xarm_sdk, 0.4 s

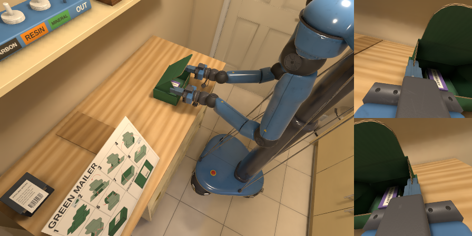R 549 -27 111, 98 16 -9, 16 -99 -1, 2. L 514 172 112, 98 19 -9, 19 -98 1, 2. Base. Camera 170 815 889, 24 -52 -82, -85 -52 9
right.set_servo_cartesian([548.6, -27.3, 110.9, -173.2, -85.0, 2.3])
right.set_gripper_position(17)
left.set_servo_cartesian([514.1, 171.7, 112.1, 170.9, -84.9, 19.9])
left.set_gripper_position(17)
base.move(0.0, 0.0, 0.0)

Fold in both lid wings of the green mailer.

right.set_servo_cartesian([549.4, -27.2, 110.6, -172.4, -84.9, 1.2])
right.set_gripper_position(418)
left.set_servo_cartesian([514.3, 171.8, 111.8, 170.4, -84.9, 20.4])
left.set_gripper_position(0)
base.move(0.0, 0.1, 0.0)
